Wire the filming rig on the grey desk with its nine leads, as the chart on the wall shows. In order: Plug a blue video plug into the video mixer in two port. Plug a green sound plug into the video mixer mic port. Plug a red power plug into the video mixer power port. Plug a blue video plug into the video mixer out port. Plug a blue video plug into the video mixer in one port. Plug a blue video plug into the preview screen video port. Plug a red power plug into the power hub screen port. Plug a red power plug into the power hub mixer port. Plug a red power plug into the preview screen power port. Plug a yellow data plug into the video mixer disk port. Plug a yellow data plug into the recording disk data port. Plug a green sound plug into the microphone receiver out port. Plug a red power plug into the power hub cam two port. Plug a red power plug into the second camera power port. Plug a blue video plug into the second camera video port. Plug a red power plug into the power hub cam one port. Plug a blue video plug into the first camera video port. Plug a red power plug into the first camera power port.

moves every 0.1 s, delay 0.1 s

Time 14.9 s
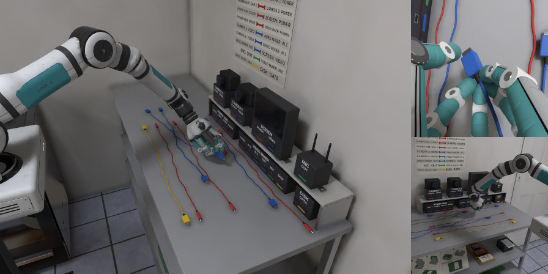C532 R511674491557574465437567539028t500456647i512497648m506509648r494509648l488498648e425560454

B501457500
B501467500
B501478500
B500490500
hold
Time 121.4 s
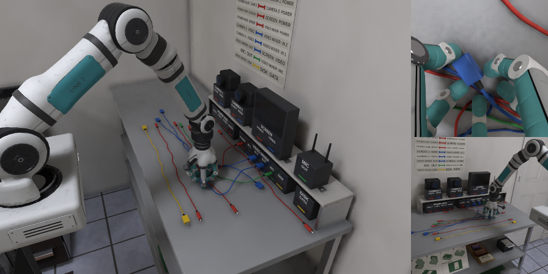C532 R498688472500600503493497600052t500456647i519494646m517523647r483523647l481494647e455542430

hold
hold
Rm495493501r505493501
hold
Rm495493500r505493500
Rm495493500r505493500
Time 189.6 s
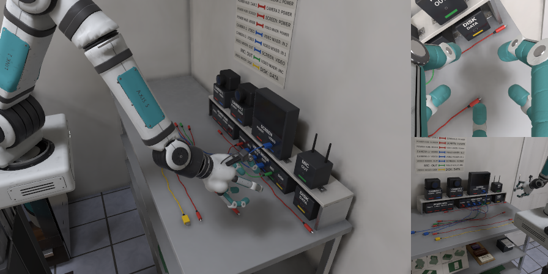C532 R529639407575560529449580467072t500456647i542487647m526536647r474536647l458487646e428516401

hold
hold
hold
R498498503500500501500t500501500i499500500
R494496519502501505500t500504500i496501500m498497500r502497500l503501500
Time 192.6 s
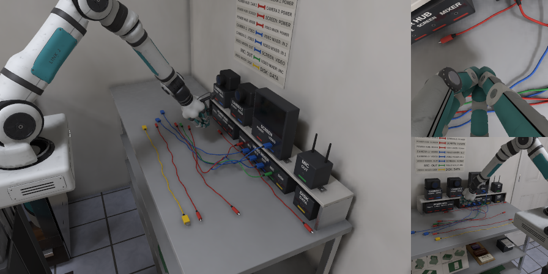C532 R501660530547582532434557451006t500490649i509498651m507510650r494508651l489496650e426530459

R509517543503506495500t500508496i488503495m494491493r507490495l510503493
R514519540504508494500i490502496r506491496l509503494
R521521534505510493500t500508496i491503496m493490493r507490496l510504495
R528522527506512492500t500507496r507491495
R522519516505509494500
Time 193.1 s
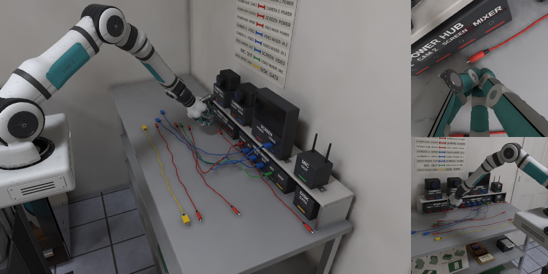C532 R508671553560575529433566465004t500491649i508499651m507511650r496506651l490496650e428549475

R509515505r507491495
R501507499t500506496i491503496
Ri491504496m492490494l509504495
Rr507492495
Ri492504496m491490494
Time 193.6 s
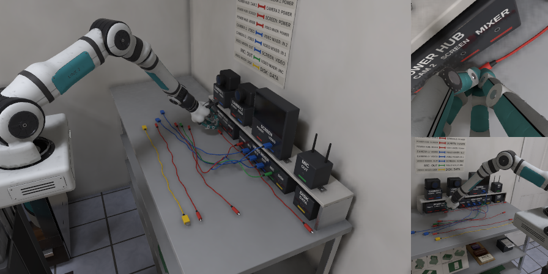C532 R512677556564572528434570471004t500491648i508499651m507511650r496506651l490496650e430559479

Rr508492495l508504495
R500499499m492489494
R503502500t500506496m492489493
R514510503t500505496i492505495r507493495l508504495
R523516506500501500500m492490493
R520517506i492505496m493490493l507504495
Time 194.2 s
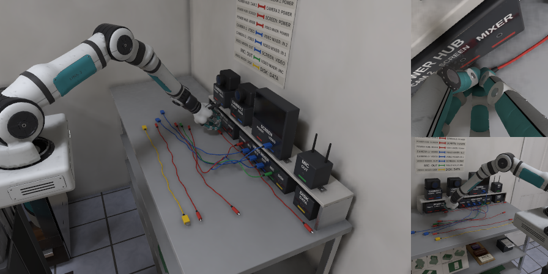C532 R517680557564572527434569471003t500490647i508499651m507511650r497505650l489496650e432563480

R512513504r507493495
R504508501i492505496r506493495
R500506499m493490494r506493496
R497507498t500505497m494491494r506493496l507504496
R494508496r506493496
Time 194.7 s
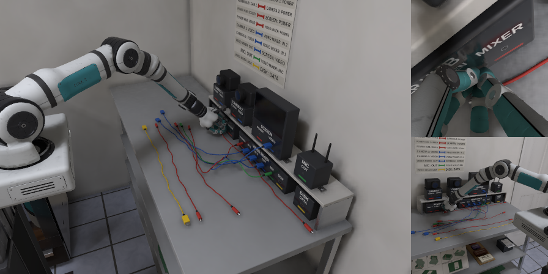C532 R522685559564572527434570472003t500490647i508498651m508509649r497505650l489496649e435573481

R487507494l506505496
R481505492i492507495m494493495
R479505492t500506496i491507495m495494495r506495496
R479503492t500505496
R479502491i491507495m496493496l506505496
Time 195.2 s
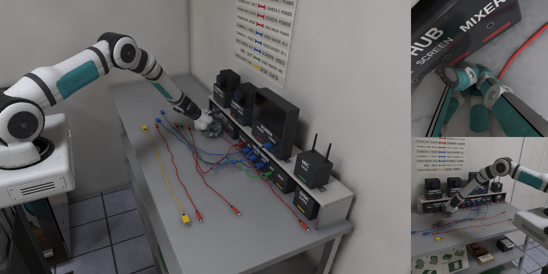C532 R515687556564572527434570472002t500489647i507497651m508507648r497503650l488495649e433570481

R482501491m496493496r507495496
R490495495t500505497i490507494l505505496
R495486497m497493495
R494473497m497492495r507494495
R491468495t500513492i476510485m489482487r515483487l518508488
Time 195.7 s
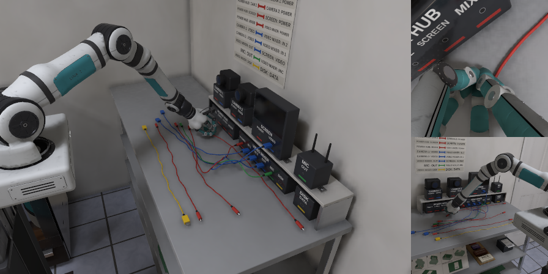C532 R509683554564572527434570472004t500489646i507498650m508509648r497505650l488496648e430563481

R493479496t500501500i496503498m499497498r503498499l501502499
Rt500499500i494503497m497495500r504496497l503502500
Rt500501500i497502498m497493501r503498499l505503502
Rt500502499
Rt500502499
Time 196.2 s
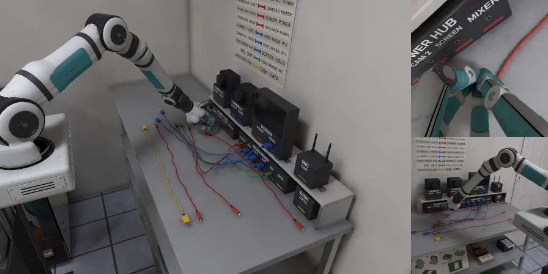C532 R507676553564572527434569472006t500488647i507498650m509511652r496506650l488496652e428556479

Ri497503498
R499498498
R500498498t500501499
R500498498
hold
Rt500500499l504502497
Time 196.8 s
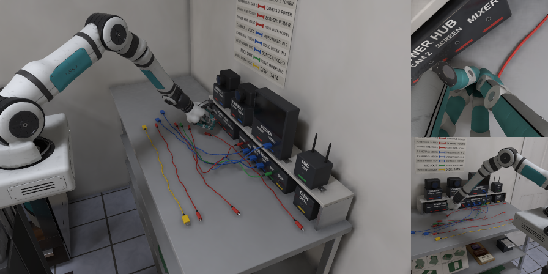C532 R507676553564572527434569472006t500488646i506498650m509510653r497507651l489497652e428555479

Rt500499498i491505495m493488493r506492495l509504494
R503502498499500503500t500499498m494488493
R508506498497500507500l508504495
R511508499497500509500i493505496r506493496
R512507499497499509500
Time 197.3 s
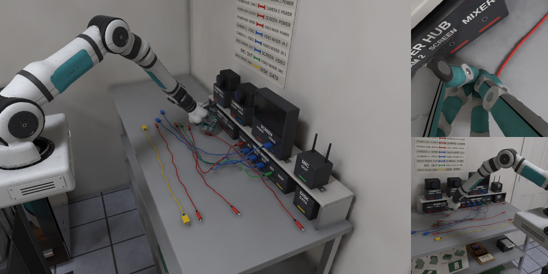C532 R509678553559577524429564470007t500485645i504497649m509508651r496506650l490496650e430557478

R511507499497499508500l507505496
R510508499497500508500t500501499m495491495
R506512499498500505500l506505496
R503514500500499502500r505493496
R501513500i495505497
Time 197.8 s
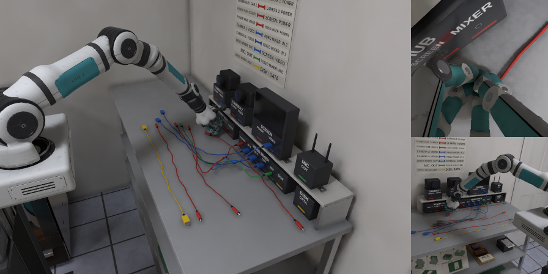C532 R514685553549585521422553466007t500485645i503497649m510508651r496507651l490496650e435565478

R499508499m495491495
R492503495t500507497i486508492m489484490r510486491l515507491
R486502492t500520488i468514475m477470473r521471473l533513474
R482501491t500531477i454519454m468461453r529460452l546518454
R480500490t500531476i453519451m467461450r529460450l547519452
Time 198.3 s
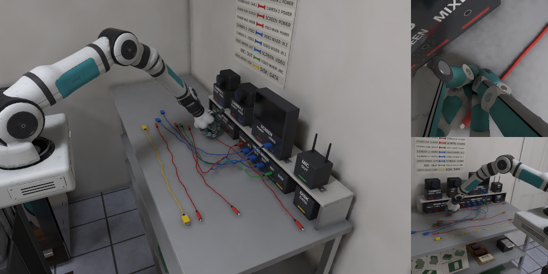C532 R511688552549585521422553466003t500487644i502496649m509504650r498505650l492496649e435566479

R480500489t500530477m468461451l547518452
R482500489l547517452
R489494493t500530477m467461450r528459450l547517452
R496486497l547517452
R497472501m466460450
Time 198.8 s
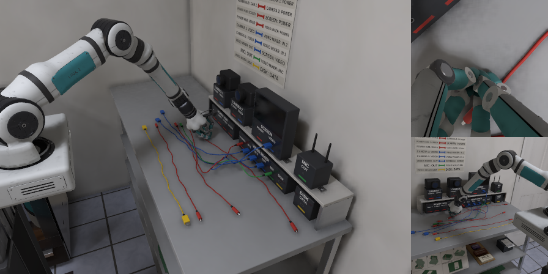C532 R504686548549585521422553466002t500489644i502497649m509505650r499506650l493497649e432559478

R494465502r528458450l548516451
R495475501t500530477
Rt500527479i456517456m468462454r526460455l545515456
R500499499t500522484i462516467m472467464r522466465l538514466
Rt500516489i470514477m477473474r517473476l530511476
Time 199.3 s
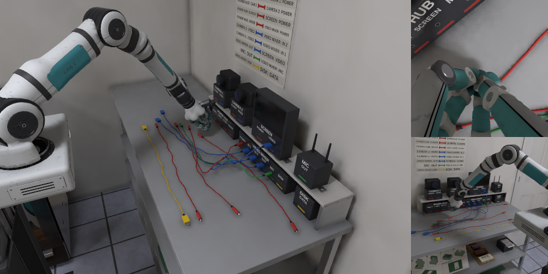C532 R502676549548585521422553466003t500489645i503497649m509505651r499506650l493497650e429551476

R498497498501503500500t500512491i475513482m481476479r513477481l525509481
R494492494506514503500t500500496i490509492m490488488r505489490l511505490
R490488491511526507500t500480500i515501500m509513498r488512498l483496498
R488487489512532508500t500469501i539494499m519527497r475530498l465490500
R488487490512533507500t500470502i539493501m519527498r477528500l464489499
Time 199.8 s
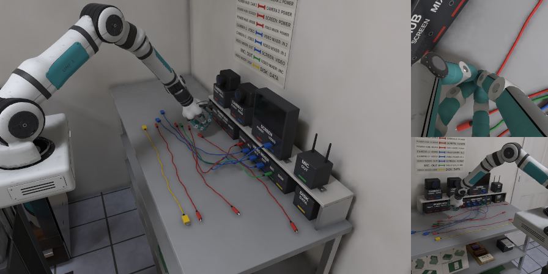C532 R500672546548586518413549494020t500477644i506498648m513511649r494511648l486496647e427548475

R488488490513533507500t500483501i530491499m512520498r483522499l475492499
R488489491513533507500t500494500l489496498
R488491491512533507500t500500501i505497499m501504500r497503499l497499499
R489492492511533506500i502498499m499502500
R489492493511533505500r501499500l501500500
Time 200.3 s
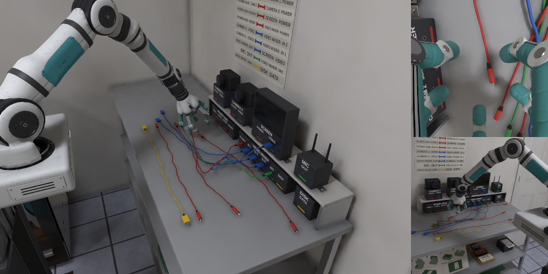C532 R493667541544590509425531558076t500454646i542489647m528535647r473537647l456487647e424542473

R489492494511534505500t500501500i500498500m499500500
R490494494511534505500i500499500l501500500
R492495495511534505500t500501500m499500500l501500500
R492496497510534505500i499499500l501500500
R492496498510534504500l501500500
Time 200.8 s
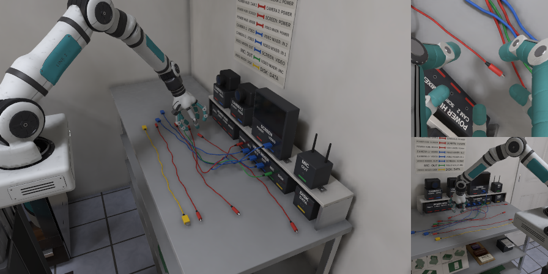C532 R488664538537593501476509597074t500455646i543487647m527536647r473537647l457487647e422540472

R493497498510534504500t500501500r501499500l501500500
R494498499509534504500l501500500
R496499500509534504500
R497500501509534503500
R498500502508535503500
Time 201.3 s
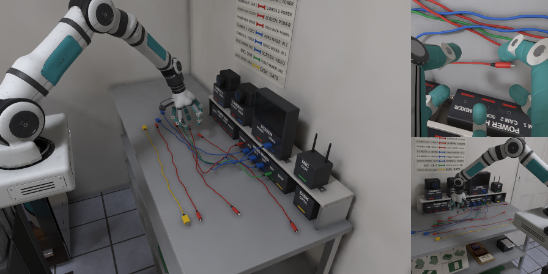C532 R485664538529596496540492591073t500456646i542486647m526536647r474536647l458487647e422541473

R499500503508535503500
R501501503507534503500
R502503503507534503500
R504503505507535503500
R505503505507535503500
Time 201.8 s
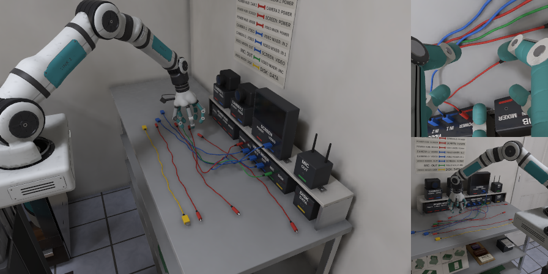C532 R485666541519598493588486545073t500456646i542486647m526536647r474536647l458487647e425546475

R507504505506535503500
R509505505506535503500
R511506506506535503500
R512506506506535503500
R513507505505535504500
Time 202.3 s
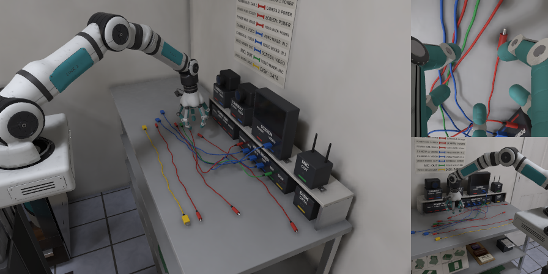C532 R490669545508600495597491477073t500456646i542486647m526536647r474536647l458487647e431555477

R516507504505535504500
R518509504505535504500
R517510504505533504500
R510511502503520502500
R503510500
